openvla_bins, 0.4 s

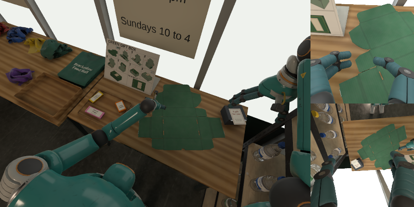R 327 24 491, -2 56 83, -90 -38 23, 126, tips 0 -75 146, 12 74 147, -12 74 147. L 8 1 967, 20 -5 98, 92 36 -17, 46, tips 0 32 130, 12 -31 130, -12 -31 130. Base. Camera 904, 2 -56 -83

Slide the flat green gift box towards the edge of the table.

128 128 128 128 128 128 255 128 128 128 128 128 128 128 128 128 114 140 127 103 110 74 93 128 128 128 128 128 128 128 128 128 128 128 128
